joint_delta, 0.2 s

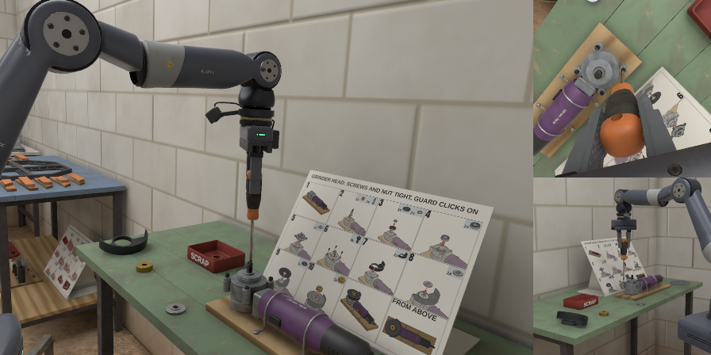R joints -15 38 49 0 92 22, 583 140 254, 0 0 -100, 12 99 0, 31. Torso joints 453. Camera 348 -617 411, 32 93 -17, 95 -32 6

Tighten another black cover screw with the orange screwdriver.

R502501499501500208469
